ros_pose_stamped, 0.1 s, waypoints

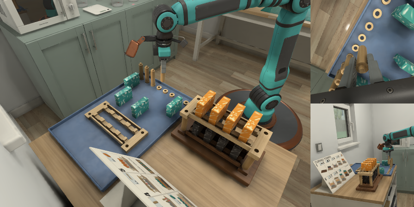R 615 -364 949, 0 0 -100, 67 74 -1, 21. Camera 1153 128 1436, -50 -51 -70, -71 71 -1
pose: {position: {x: 0.6150, y: -0.3644, z: 0.9491}, orientation: {x: -0.359, y: -0.933, z: 0.003, w: 0.001}}
gripper: {position: 0.0208}

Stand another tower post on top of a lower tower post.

pose: {position: {x: 0.6363, y: -0.2957, z: 1.0098}, orientation: {x: -0.359, y: -0.933, z: 0.002, w: 0.002}}
gripper: {position: 0.0000}
